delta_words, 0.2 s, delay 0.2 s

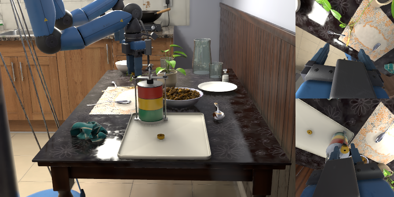R -60 319 1393, 0 100 0, -59 0 81, 38. L -155 264 1922, 0 100 0, 32 0 -95, 94. Base. Camera 525, -1 29 96, 100 3 0

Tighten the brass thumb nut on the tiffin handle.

R right 0 ccw 44 L right 0 B500500500
